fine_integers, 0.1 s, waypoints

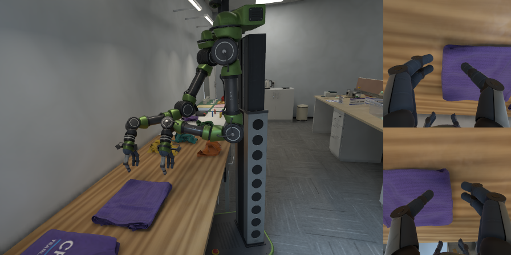R 599 106 901, 0 0 -100, -32 -95 0, 53, tips 0 -35 145, 12 34 147, -12 35 147. L 401 179 901, 0 0 -100, 38 93 0, 53, tips 0 36 145, 12 -35 147, -12 -34 147. Base. Camera 346 1227 1411, -8 -96 -27, -99 10 -6
59906,10576,90134,31004,-5044,13,5273,0,-3529,14544,1151,3449,14669,-1152,3459,14651,40072,17943,90101,-6008,-30797,4,5317,0,3584,14536,1152,-3464,14656,-1151,-3421,14665,0,0,0

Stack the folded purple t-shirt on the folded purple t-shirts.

59873,11067,86295,32756,-3121,678,5269,0,-3677,14518,1152,3471,14660,-1152,3551,14646,40603,18266,86347,-5093,-31191,-2379,5298,0,3618,14530,1152,-3535,14634,-1152,-3392,14662,40,79,2
